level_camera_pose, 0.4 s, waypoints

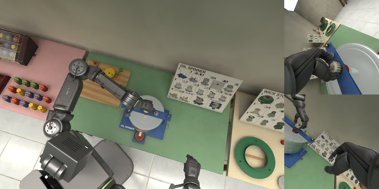R 248 907 5, 9 94 33, 26 -34 90, 15, tips 12 20 104, 13 59 106, 5 37 62, -8 34 55, -18 33 50. L 62 1006 290, 4 98 17, -97 0 23, 28, tips 13 -17 104, 20 -57 105, 5 -58 105, -9 -36 47, -18 -35 42. Base. Camera 2055, 3 93 36, 100 -3 0
R562727251509594533526466590015t500500500i500500500m500500500r500500500l500500500 L516752323504598517403500523028t500500500i500500500m500500500r500500500l500500500 B500500500

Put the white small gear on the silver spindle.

Ri501500500m500500499l500500499 L516753322504598517403500523013t499489498i499505499m500505498
